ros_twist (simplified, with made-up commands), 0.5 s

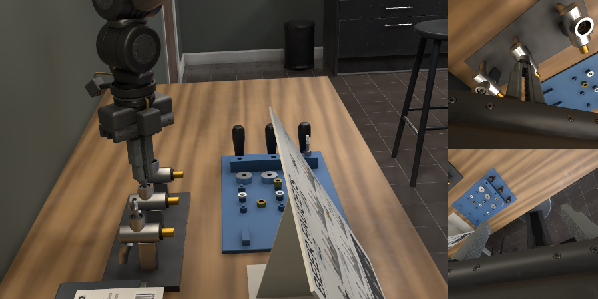R 457 20 511, 0 0 -100, 0 -100 0, 110. L 533 517 131, 0 0 -100, -45 -89 0, 6. Camera 67 1291 552, 35 -85 -40, -93 -36 -5

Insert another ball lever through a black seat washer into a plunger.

right_twist: {linear: {x: 0.000, y: 0.000, z: 0.000}, angular: {x: 0.00, y: 0.00, z: 0.00}}
right_gripper: {position: 0.110}
left_twist: {linear: {x: -0.001, y: -0.001, z: -0.001}, angular: {x: 0.00, y: 0.00, z: 0.00}}
left_gripper: {position: 0.020}
